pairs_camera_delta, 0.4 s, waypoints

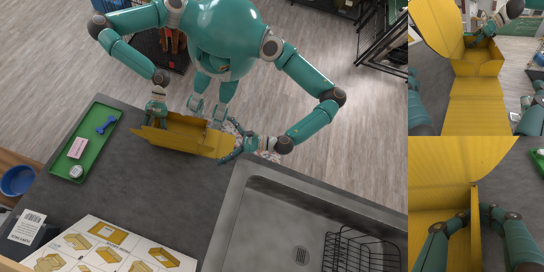R -214 0 859, -21 94 25, -97 -22 3, 6, tips 0 -11 144, 12 12 146, -12 12 146. L 69 13 829, -95 -9 29, 21 -87 44, 126, tips 0 101 126, 12 -101 130, -12 -101 130. Base. Camera 829, 8 -39 -92

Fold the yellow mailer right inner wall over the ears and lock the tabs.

R: position x=-1 y=+5 z=+10 rotation rx=-2.1 ry=-0.8 rz=+0.6 grip=-6 thumb thumb_x=+0 thumb_y=+3 thumb_z=-1 index index_x=+0 index_y=-4 index_z=-1 middle middle_x=+0 middle_y=-4 middle_z=-1 | L: position x=-34 y=-2 z=+14 rotation rx=+0.7 ry=+0.8 rz=-0.2 thumb thumb_x=+0 thumb_y=-8 thumb_z=+8 index index_x=+0 index_y=+9 index_z=+6 middle middle_x=+0 middle_y=+9 middle_z=+6 | base forward=+0 left=+0 turn_left=+0.0
